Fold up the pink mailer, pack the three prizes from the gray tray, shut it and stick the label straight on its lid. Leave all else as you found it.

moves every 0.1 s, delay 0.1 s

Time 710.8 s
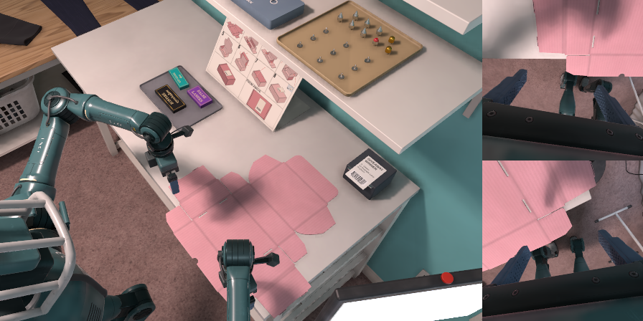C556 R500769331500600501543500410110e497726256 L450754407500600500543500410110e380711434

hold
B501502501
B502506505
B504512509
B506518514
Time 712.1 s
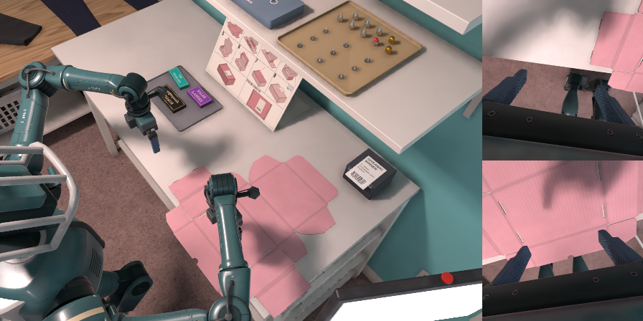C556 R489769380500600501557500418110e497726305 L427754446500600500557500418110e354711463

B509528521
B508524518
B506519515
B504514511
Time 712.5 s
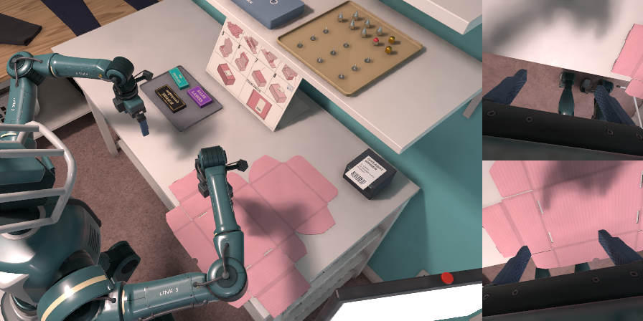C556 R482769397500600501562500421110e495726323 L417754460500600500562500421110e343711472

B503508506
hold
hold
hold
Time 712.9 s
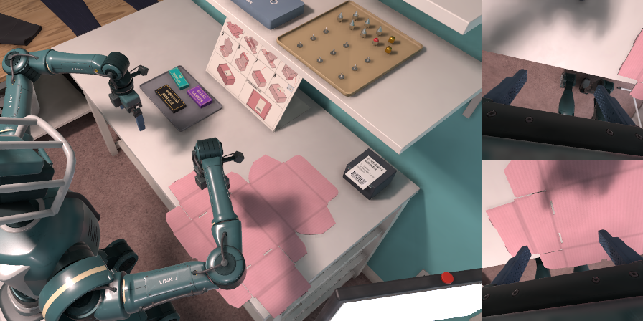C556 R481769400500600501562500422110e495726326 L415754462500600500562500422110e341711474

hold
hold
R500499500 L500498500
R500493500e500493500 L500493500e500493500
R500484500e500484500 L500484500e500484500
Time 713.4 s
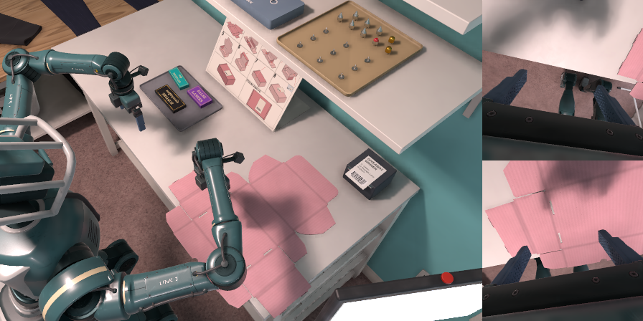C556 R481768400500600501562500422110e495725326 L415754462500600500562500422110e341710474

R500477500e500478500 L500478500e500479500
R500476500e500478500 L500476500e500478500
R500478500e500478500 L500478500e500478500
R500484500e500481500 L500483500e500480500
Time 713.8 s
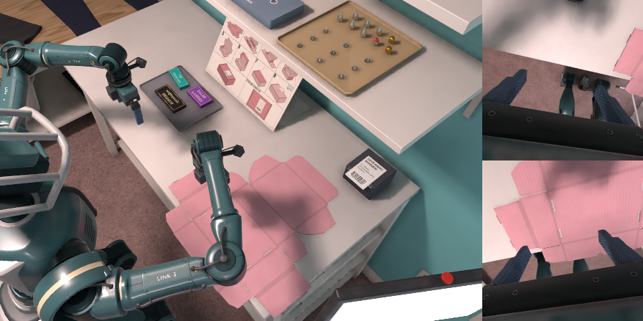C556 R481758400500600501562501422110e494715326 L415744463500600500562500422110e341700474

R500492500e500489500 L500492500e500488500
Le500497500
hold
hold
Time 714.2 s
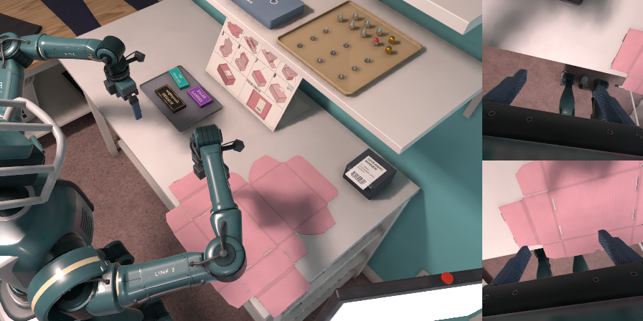C556 R481755400500600501562500422110e495712326 L415741463500600500562500422110e341697474

hold
hold
hold
R497500501501501502500
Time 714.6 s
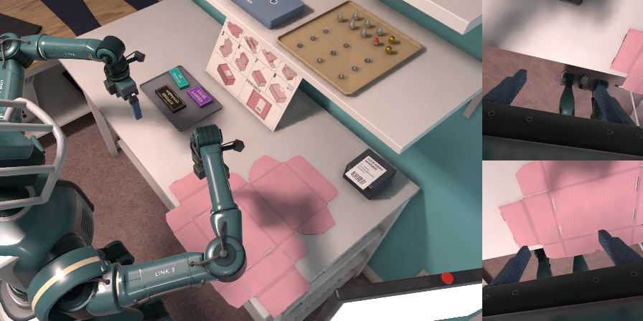C556 R481755400500600501562500422110e495712326 L415741463500600500562500422110e341697474

R493501503503503505500
R488501505504506508500e501502496
R484500507505508511500e501500495
R481499510506510514500e501501495
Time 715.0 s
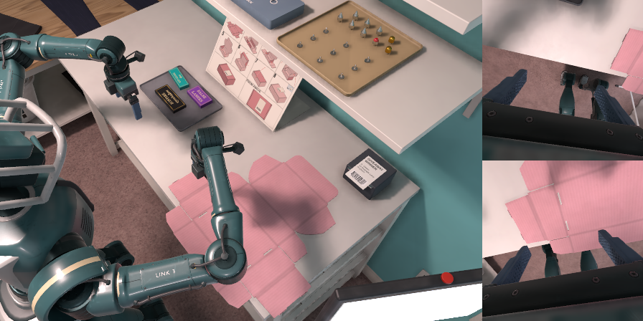C556 R476755402489599507555512418110e495713325 L415741462500600500562500422110e341697474

R478497511507512517500e501502494
R475494513507515520500e502505490
R472488515507518524500e502505490
R472483517507520527500e502505488
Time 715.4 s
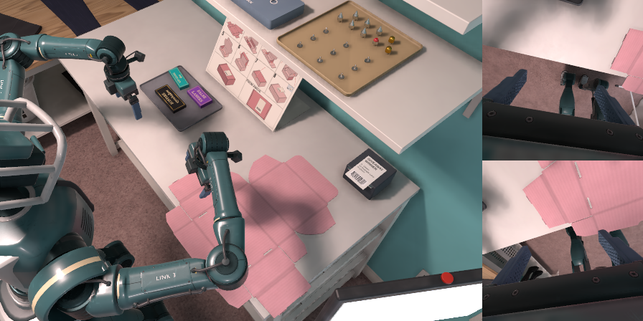C556 R465752408463590522529534410110e496714322 L415741462500600500562500422110e341697474

R474478518506523530500e502507487
R477470520504525534500e502506487 Le500498499
R483464521502527538500e501505486 Le500499499
R491459523500529542500e501507485
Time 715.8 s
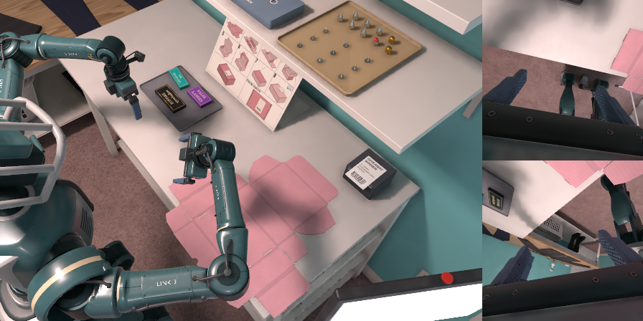C556 R455740416436562546474539412110e496717316 L415741463500600500563500422110e341697474

R502454523499531545500e501507484 Le501503501
R515453522497531548500e501508483
R528454520494531551500e501507483
R542458518493532555500e500506483
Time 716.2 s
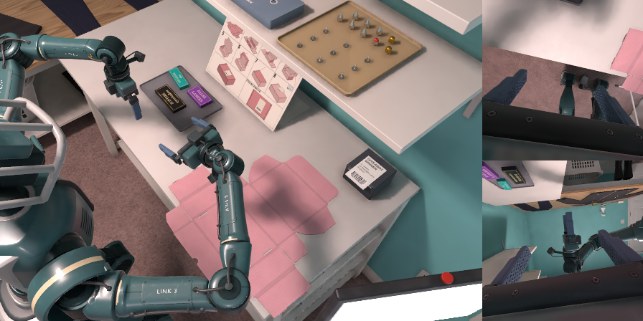C556 R461719426436517575423494436110e497719310 L415741463500600500562500422110e341697474

R555466514492532557500
R566477508491531559500
R573490501491530561500
R576506494491530562500
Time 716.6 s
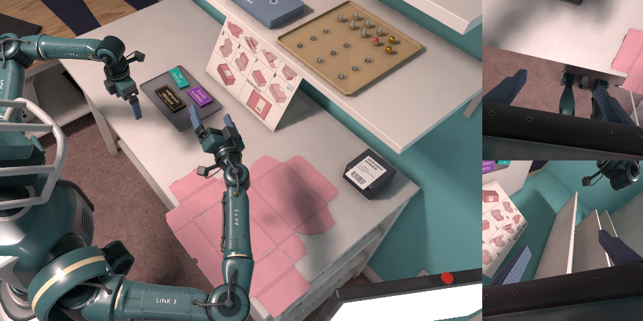C556 R488709430477489597443421478110e496722302 L415741462500600500562500422110e341697474

R577521486491531562500
R573535477491531561500e496505480
R567546468492531559500e496504481
R558555459492532556500e496503482
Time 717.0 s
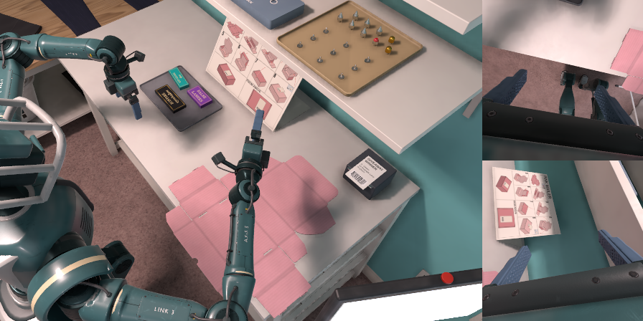C556 R520722421527507596528404499110e495724294 L415741462500600500562500422110e341697474

R548557451492533553500e495502481
R537554445491532549500e494501480
R527550440491531544500e494497481
R517546438490530539500
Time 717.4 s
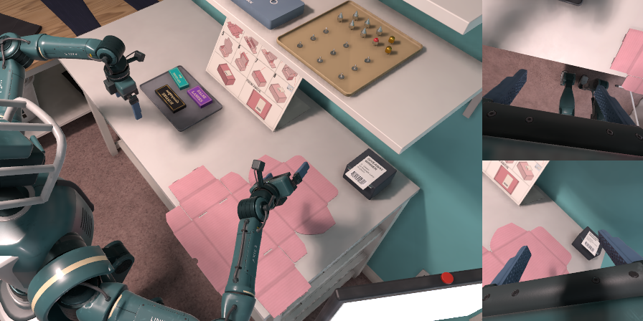C556 R538747398548549573583448480110e492724285 L415741462500600500562500422110e341697474

R509537438490528535500
R502529438490525532500
R496521441491522529500
R492514446492520526500
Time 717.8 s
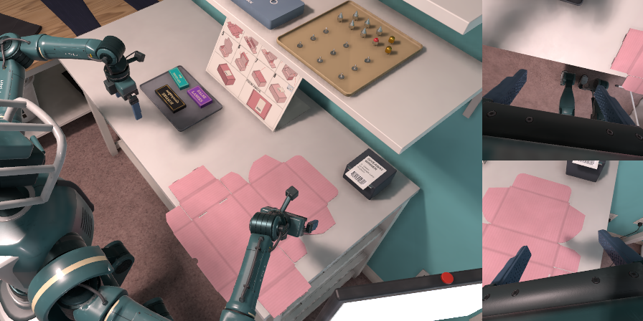C556 R539760371538580546586487451110e489722276 L415741462500600500562500422110e341697474

R489508451492517523500
R487503457493514521500
R486500463494512518500
R487499469495510515500
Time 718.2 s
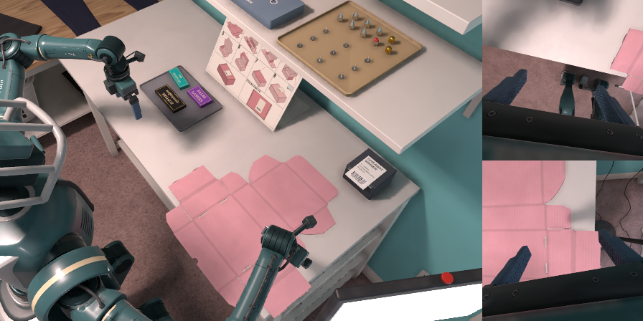C556 R534763351518594530574507433110e486721270 L415741463500600500562500422110e341697474

R488497475497507513500
R489497480498505511500
R492497485498504508500
R495498490498503505500
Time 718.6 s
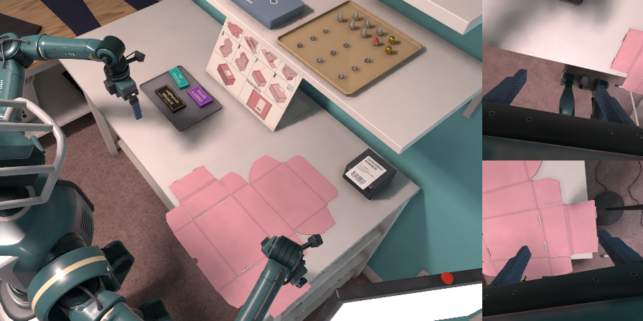C556 R529762342505597525565516426110e483720267 L415741462500600500562500422110e341697474

R497499495499502503500
hold
hold
hold
L501500499
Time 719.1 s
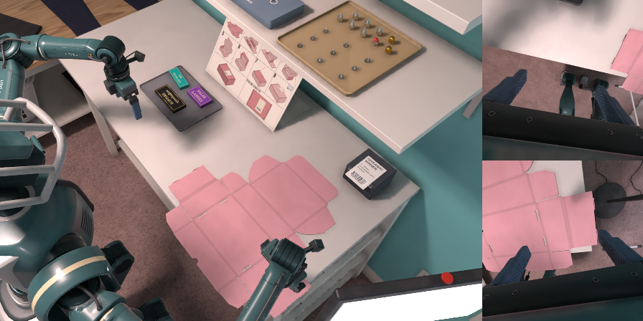C556 R528761341502597524563517425110e483720267 L415741463500600500562500422110e341697474

L503501496498499499500
L506502491495497498500
L510502485492495496500
L514502479490493495500
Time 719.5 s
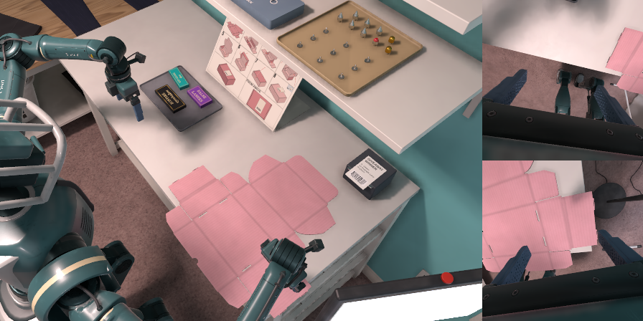C556 R528761341502597524563517425110e483720267 L418741459504600493566492425110e342698474

L517501473487490495500e505499500
L520499467483488494500e505500500
L522496462479486494500e505503501
L525493458475483495500e506506502
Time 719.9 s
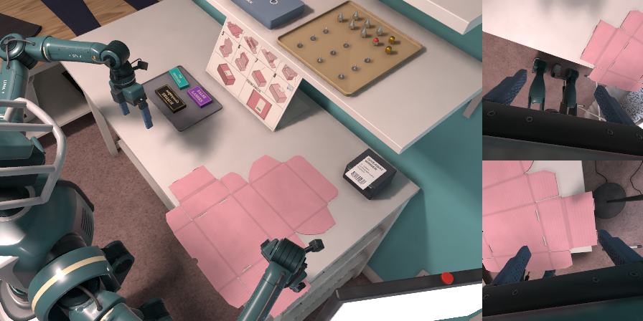C556 R528761341502597524563517425110e483720267 L426741445515594471576470442110e344699474

L528488456472480497500e508506502
L530482454468477500500e509506502
L531475455465475502500e509508502
L533469458461473505500e509509502
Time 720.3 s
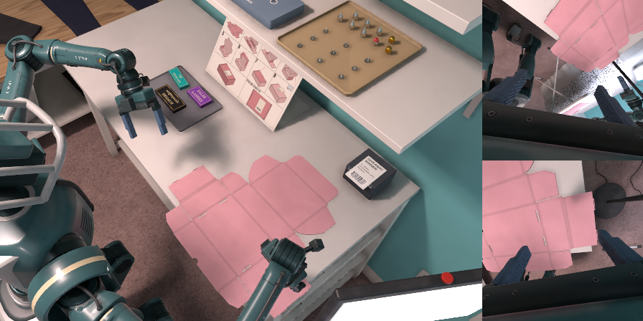C556 R528761341503597524563517425110e483720267 L439733425532573439588453490110e348701475

L535464464457472510500e510510502
L537460472454471514500e512509501
L539458482451471518500e512511501
L540460493448471521500e512512501
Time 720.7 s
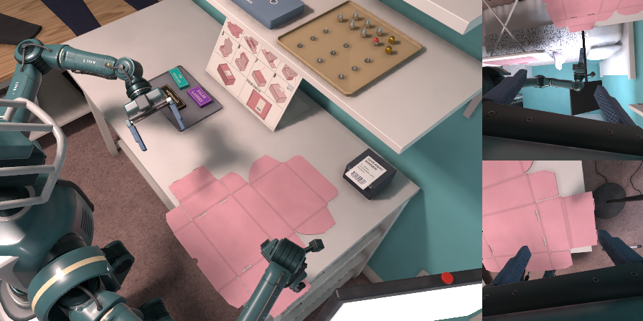C556 R528761341503597524563517425110e483720267 L455717412553532421585487551110e354705476

L542465505445471525500
L543474515443472529500
L542485525442473531500
L540499532441474533500
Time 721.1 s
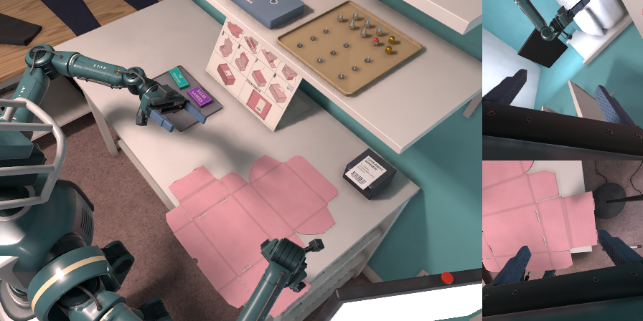C556 R528761341503597524563517425110e483720267 L474705418579498438546568556110e359710476

L536513536440475535500
L530527537439475536500
L521536533440475536500
L512542527443477535500e508510498
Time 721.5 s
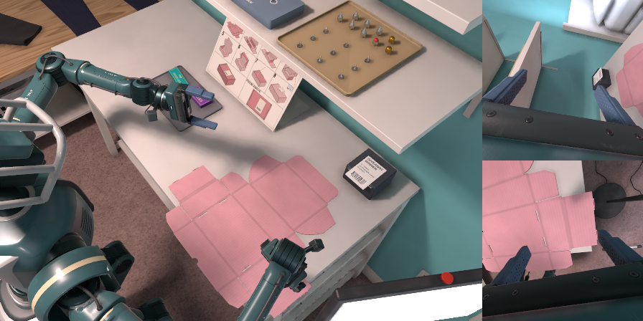C556 R528761341503597524563517425110e483720267 L487715433596505473489597479110e363717476

Re501499500 L505543520446478532500e507507499
L498543513450477531500e507507499
L492541506453478529500e506505499
L486539500457479528500e505503499
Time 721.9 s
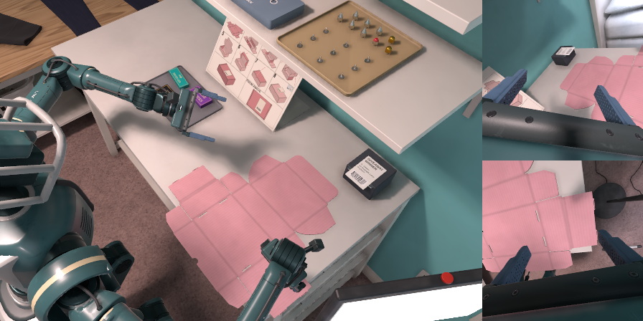C556 R528761341503597524563517425110e483720267 L486734439593536490474541413110e366720475

L482537496461479528500e505502499
L480534492465480527500e505501499
L478531489469481525500
L476526487473482524500
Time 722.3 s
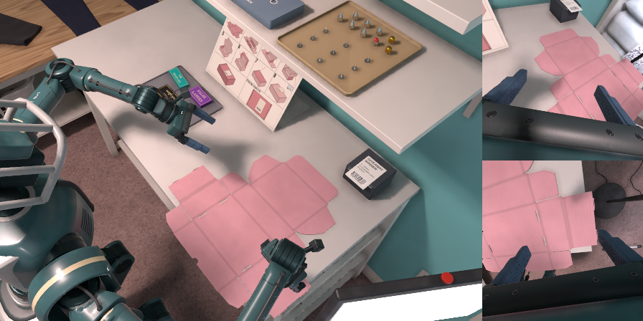C556 R528761341502597524563517425110e483720267 L477749436575565487499482402110e368721475

L475522486477484523500
L476518486481486521500
L478515487484488519500
L480511488487490517500
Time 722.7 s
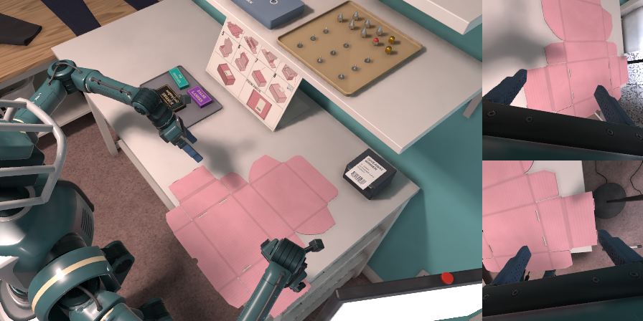C556 R528761341503597524563517425110e483720267 L467758430555581479530457415110e369722474

L483508490490491514500
L487505492492493511500
L490504495494496508500
L494502497497497505500
